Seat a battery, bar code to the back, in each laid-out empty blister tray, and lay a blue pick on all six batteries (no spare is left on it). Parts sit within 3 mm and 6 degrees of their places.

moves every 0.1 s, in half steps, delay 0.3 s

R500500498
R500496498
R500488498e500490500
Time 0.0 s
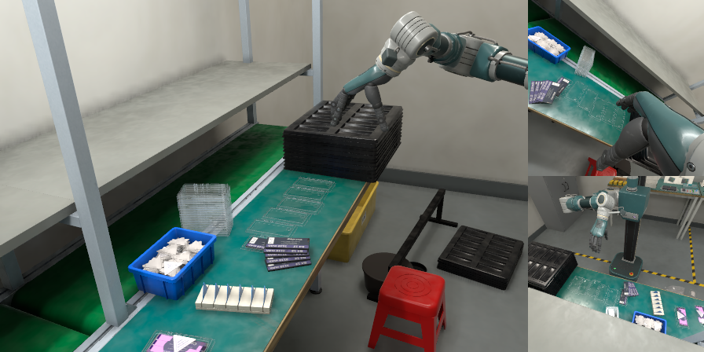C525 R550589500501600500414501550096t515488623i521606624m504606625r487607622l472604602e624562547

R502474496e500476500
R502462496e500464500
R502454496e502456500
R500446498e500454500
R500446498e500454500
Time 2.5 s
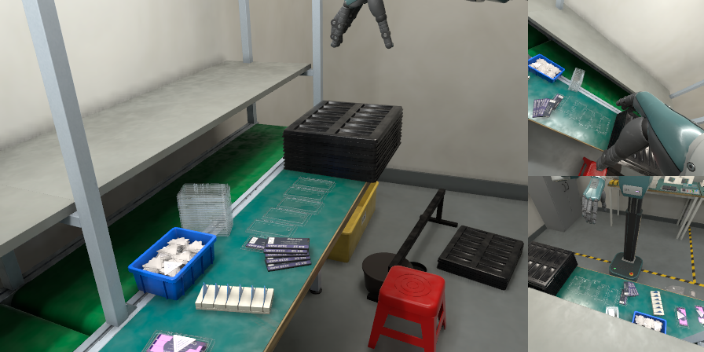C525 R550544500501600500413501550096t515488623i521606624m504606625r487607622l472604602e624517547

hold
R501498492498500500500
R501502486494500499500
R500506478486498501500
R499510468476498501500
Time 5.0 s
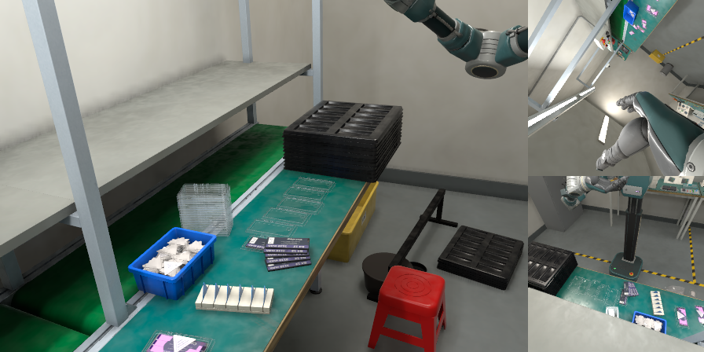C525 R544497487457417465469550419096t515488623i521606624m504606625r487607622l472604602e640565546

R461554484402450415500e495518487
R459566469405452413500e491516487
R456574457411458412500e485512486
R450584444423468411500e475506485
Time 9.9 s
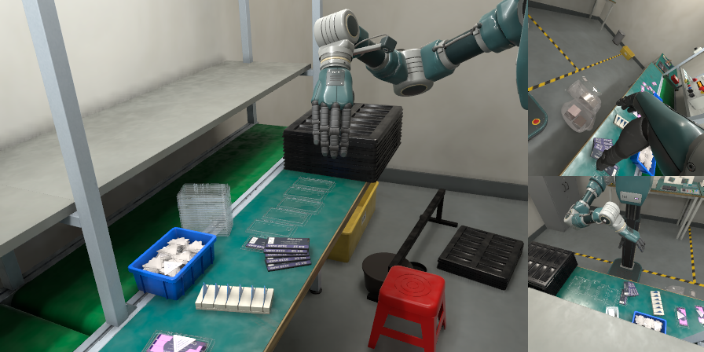C525 R528584463499600499483499401096t515488623i521606624m504606625r487607622l472604602e582570538

B545508509
B539506508
B532505506
B524504505
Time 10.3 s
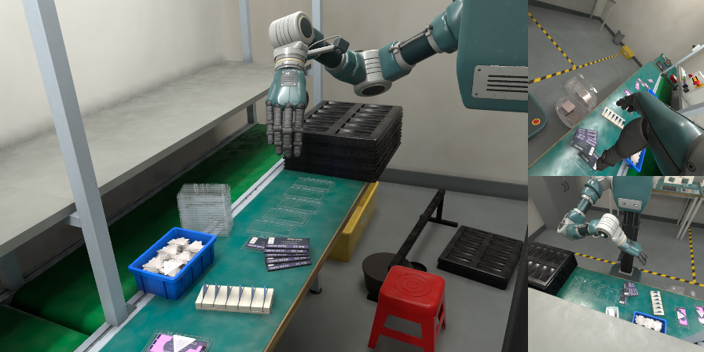C525 R507584467500600499486499401096t515488623i521606624m504606625r487607622l472604602e560570543

B516503503
hold
hold
hold
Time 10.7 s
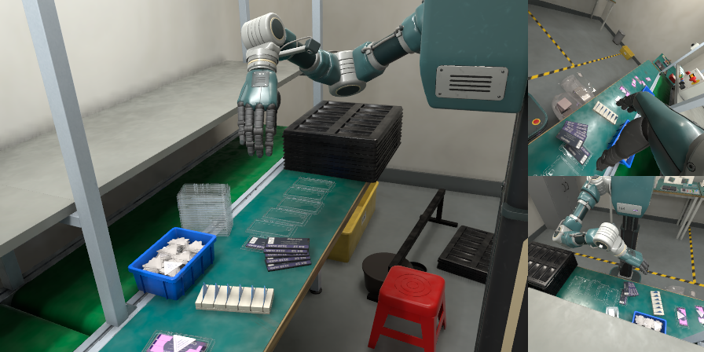C525 R497584468500600499487499401096t515488623i521606624m504606625r487607622l472604602e548570546

R502500498
hold
hold
hold
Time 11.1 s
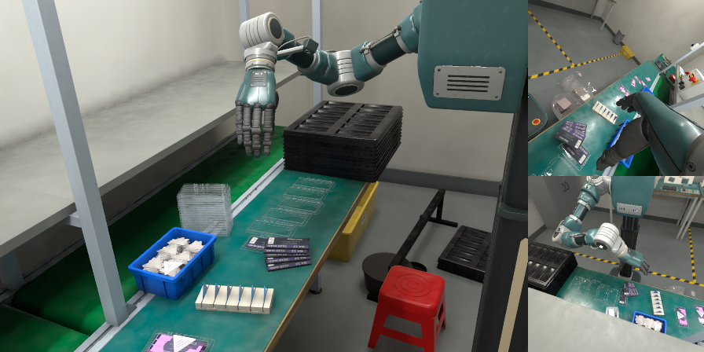C525 R497584468499600499488499401096t515488623i521606624m504606625r487607622l472604602e548570546

hold
hold
Rm500499500
Ri498500500m500488501r500494501l500499501
Ri496500500m500457488r500467498l502482507
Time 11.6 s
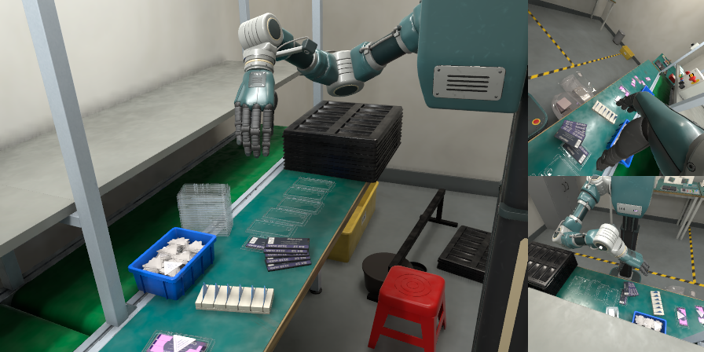C525 R497584468499600499487499401096t515488623i521606624m504606625r487607622l472604602e547570546

Ri495500500m501443464r502439474l505451500
Rm502459455r502447453l507438474
Ri498500500m502482467r504472453l505459452
Rm501496487r501494475l503486463
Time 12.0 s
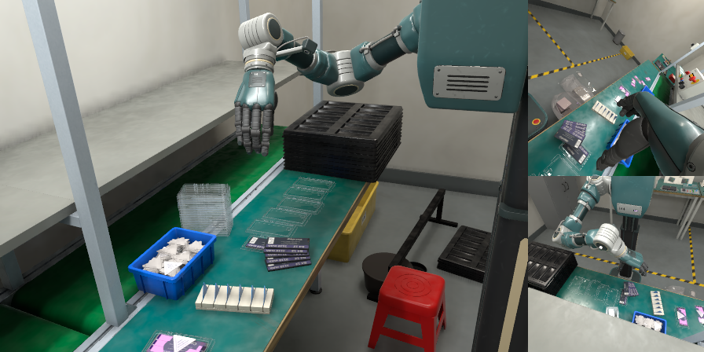C525 R497584468499600499487499401080t515488623i517606624m504561611r486567616l473580609e547570546

Rm500498493l500502483
Rr500500498l500501496
R502508498t500505501i500495501m500500497r500501496l501500497
R506522497t500510502i500490502
